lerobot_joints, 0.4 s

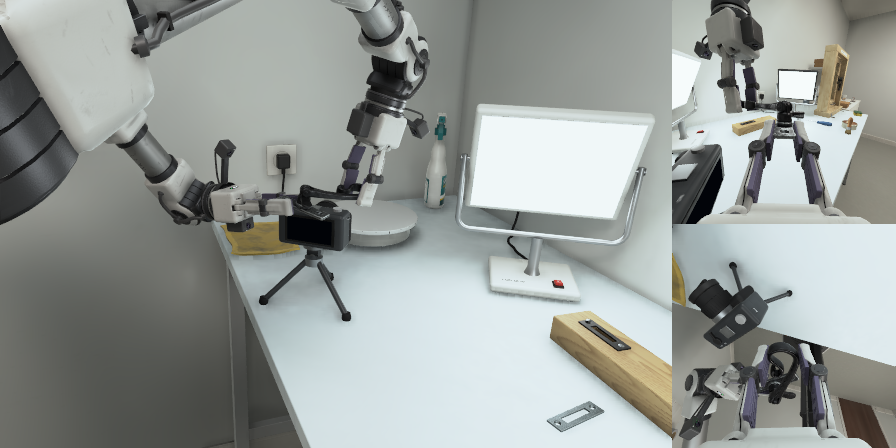R joints 116 3 56 12 -69 19, 683 -232 242, -14 22 -96, -47 -87 -13, 36. L joints 92 -18 55 106 -90 -144, 617 -147 225, -8 -98 16, -100 8 2, 23. Torso joints 815. Camera -97 -555 495, 85 39 -35, 43 -90 3
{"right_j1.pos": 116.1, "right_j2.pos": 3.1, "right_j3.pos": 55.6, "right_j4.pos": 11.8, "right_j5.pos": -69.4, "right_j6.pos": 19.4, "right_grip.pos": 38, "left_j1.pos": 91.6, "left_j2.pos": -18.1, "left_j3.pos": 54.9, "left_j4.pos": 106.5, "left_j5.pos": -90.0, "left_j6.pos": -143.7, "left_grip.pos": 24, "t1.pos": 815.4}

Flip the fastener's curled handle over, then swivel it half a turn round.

{"right_j1.pos": 116.8, "right_j2.pos": -0.7, "right_j3.pos": 55.8, "right_j4.pos": 10.2, "right_j5.pos": -65.3, "right_j6.pos": 6.3, "right_grip.pos": 35, "left_j1.pos": 91.3, "left_j2.pos": -18.2, "left_j3.pos": 54.3, "left_j4.pos": 106.3, "left_j5.pos": -90.4, "left_j6.pos": -143.7, "left_grip.pos": 0, "t1.pos": 815.5}
